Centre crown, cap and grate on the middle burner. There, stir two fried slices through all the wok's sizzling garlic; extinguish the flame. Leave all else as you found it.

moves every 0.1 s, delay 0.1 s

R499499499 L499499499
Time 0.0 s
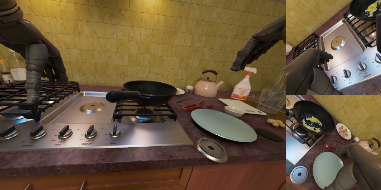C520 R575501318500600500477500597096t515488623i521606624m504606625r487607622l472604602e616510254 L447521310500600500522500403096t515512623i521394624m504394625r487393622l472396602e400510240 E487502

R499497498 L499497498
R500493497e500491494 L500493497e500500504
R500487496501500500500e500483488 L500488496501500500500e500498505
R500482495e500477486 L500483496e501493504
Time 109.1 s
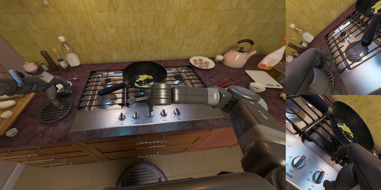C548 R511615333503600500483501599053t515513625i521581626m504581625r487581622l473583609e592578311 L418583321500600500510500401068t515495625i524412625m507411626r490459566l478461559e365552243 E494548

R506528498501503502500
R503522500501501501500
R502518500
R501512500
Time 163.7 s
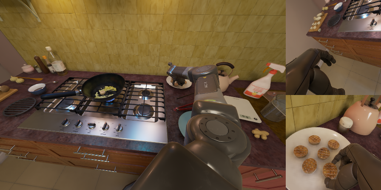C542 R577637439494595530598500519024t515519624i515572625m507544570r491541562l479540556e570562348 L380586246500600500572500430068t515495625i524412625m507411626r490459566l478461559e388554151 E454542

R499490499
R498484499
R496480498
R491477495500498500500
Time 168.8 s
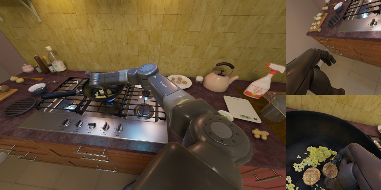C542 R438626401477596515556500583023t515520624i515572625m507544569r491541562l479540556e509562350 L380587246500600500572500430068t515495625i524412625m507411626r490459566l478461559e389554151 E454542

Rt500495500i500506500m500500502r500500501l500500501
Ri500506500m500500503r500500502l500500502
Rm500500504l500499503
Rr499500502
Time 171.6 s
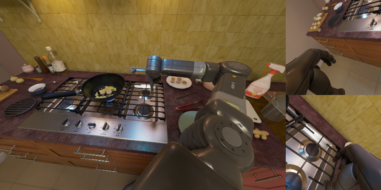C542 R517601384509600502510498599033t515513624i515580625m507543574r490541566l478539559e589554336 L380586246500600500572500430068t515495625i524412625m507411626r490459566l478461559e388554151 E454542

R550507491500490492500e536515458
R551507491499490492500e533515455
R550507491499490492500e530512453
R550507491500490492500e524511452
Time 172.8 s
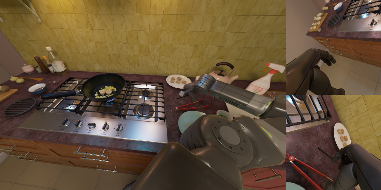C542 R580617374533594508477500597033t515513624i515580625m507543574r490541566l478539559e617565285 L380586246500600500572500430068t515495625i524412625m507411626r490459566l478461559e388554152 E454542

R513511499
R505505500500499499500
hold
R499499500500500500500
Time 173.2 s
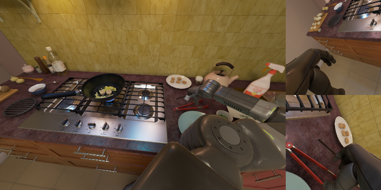C542 R586622374533594508477500597033t515513624i515580625m507543574r490541566l478539559e617565281 L380586246500600500572500430068t515495625i524412625m507411626r490459566l478461559e388554152 E454542

hold
Ri500501500
Rt500495501i501506501m499500508
Rt500487501i504515501m498508528
Rt500479500i507521500m499535546
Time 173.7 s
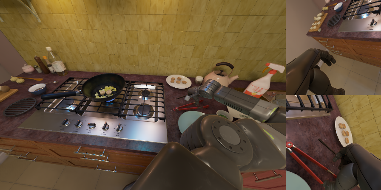C542 R586622374533594508477500597035t515512624i515582625m506543576r490541566l478539559e617565281 L380586246500600500572500430068t515495625i524412625m507411626r490459566l478461559e388554152 E454542

Rt501480498i506518498m500557540
Ri505510498m502546521
Rm502528503
Rm501513499
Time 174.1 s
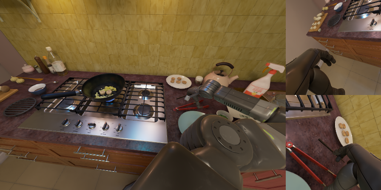C542 R586622374533594508477500597094t515490624i522603625m506593626r490541566l478539559e617565281 L380586246500600500572500430068t515495625i524412625m507411626r490459566l478461559e388554152 E454542

hold
Rt500509501i500496501m500494500
R499500501t500514501i500490501m500488500
R499501501t499516501i500488501m500488500
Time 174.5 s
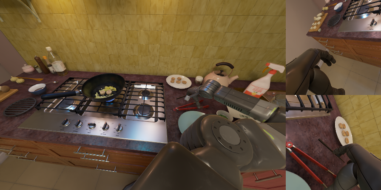C542 R586622374533594508477500597096t516490623i524604625m507604625r490541566l478539559e617565281 L380586246500600500572500430068t515495625i524412625m507411626r490459566l478461559e388554152 E454542

R499502500t499513500i500489500m500488500
R499503500t500512500i500489500m500488500
R499504500t500507500i500489500m500489500
R499504501t500505500i500491500m500495500
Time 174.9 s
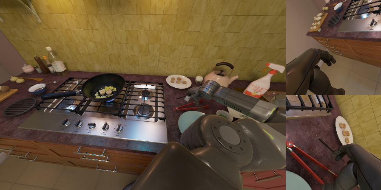C542 R586624374533594508477500597064t515509624i523589626m506587625r490541566l478539559e617566281 L380586246500600500572500430068t515495625i524412625m507411626r490459566l478461559e388554152 E454542

R499504501t500502500i500496500m500497500
R499504501t500502500i500501500
R499504500t500499500i500499500m500499500
R499504500t500500501
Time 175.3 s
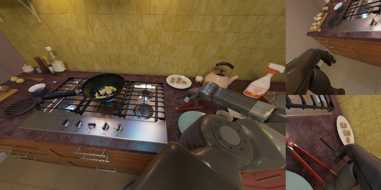C542 R586626374533594508477500597053t515513624i523581626m506580625r490541566l478539559e617566281 L380586246500600500572500430068t515495625i524412625m507411626r490459566l478461559e388554152 E454542

R499504500t500499500
R499504501t500501500
R499504501
R499505501
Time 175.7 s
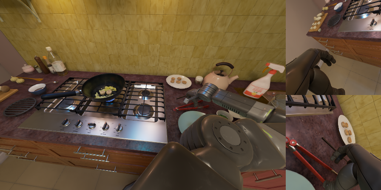C542 R586628374533594508477500597052t515513625i523580626m506580625r490541566l478539559e617567281 L380586246500600500572500430068t515495625i524412625m507411626r490459566l478461559e388554152 E454542

R499507500
R499509500e499507499
R499510500
R499511500
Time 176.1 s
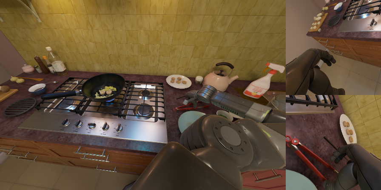C542 R586630374533594508477500597052t515513625i523580626m506580625r490541566l478539559e617568282 L380586246500600500572500430068t515495625i524412625m507411626r490459566l478461559e388554152 E454542

R499511500
R499510501
R499508500
R499505500
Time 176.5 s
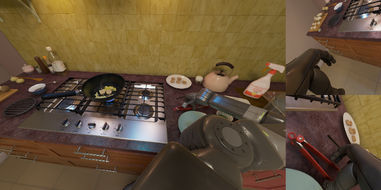C542 R586636374533594508477500597052t515513625i523580626m506580625r490541566l478539559e616570282 L380586246500600500572500430068t515495625i524412625m507411626r490459566l478461559e388554152 E454542

hold
hold
Rt500501500i500499500m500499500
Rt500505500i500495500m500495500
hold
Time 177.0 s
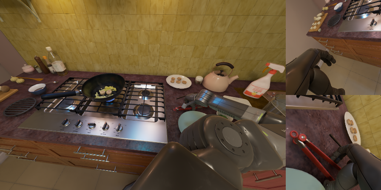C542 R586637374533594508477500597051t515514625i523580626m506580625r490541566l478539559e616571282 L380586246500600500572500430068t515495625i524412625m507411626r490459566l478461559e388554152 E454542

Rt500505500i500494500m500495500
Rt500504500i500494500m500495500
Rt500504500i500494500m500495500
Rt500499500i500494500m500500499
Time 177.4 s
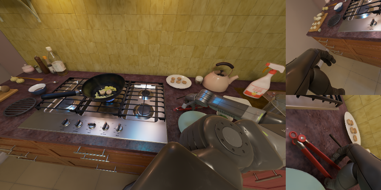C542 R586637374533594508477500597039t515519625i523572626m506574626r490541566l478539559e616571282 L380586246500600500572500430068t515495625i524412625m507411626r490459566l478461559e388554152 E454542

Rt500503499i500498499m500499499
Rt501510498i500496499m500496499r500500498l501500499
Rt501518496i499494498m500492498r500500497l501500497
Rt501518496i499492498m500492498
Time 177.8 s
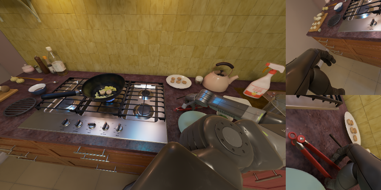C542 R586637374533594508477500597035t515521624i524570625m506572625r490541565l479539558e616571282 L380586246500600500572500430068t515495625i524412625m507411626r490459566l478461559e388554152 E454542

Rt501514497i499491498m499492498r500500497l501500497
Ri499491498m499493498r500500497
Ri499491499m500493499l500500498
Rt500508498r500500497l500500498
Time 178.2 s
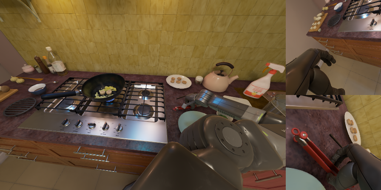C542 R586638374533594508477500597018t516531622i523563624m506564623r491540561l479539555e616571282 L380586246500600500572500430068t515495625i524412625m507411626r490459566l478461559e388554151 E454542

Rt500509498i500493498m500496499l500500498
Rt500511498i500493498m500496499r499500497l500501498
Rt501510498m500495499
R498499502t501509498i499493499m500495499r500501498l500501499
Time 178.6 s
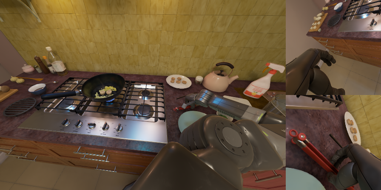C542 R586637374533594508477500597011t515534622i523560624m506561623r490540558l479540552e616571282 L380586246500600500572500430068t515495625i524412625m507411626r490459566l478461559e388554151 E454542

Rt501505499i499494499l500501499
Rt501504499i499495499m500497499
Rt501505499r500501499l500501499
Rt501506499m500497500
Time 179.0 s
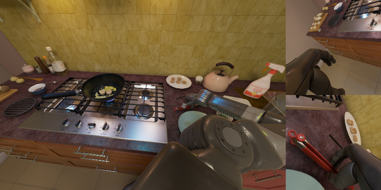C542 R586638374533594508477500597010t515534623i523558625m506560623r490541557l478541551e616571283 L380586246500600500572500430068t515495625i524412625m507411626r490459566l478461559e388554151 E454542

R499497500r499501499
R499493500t501508498i500495499r499501499
R499488500t501509498i500494499m499496499
R497481500
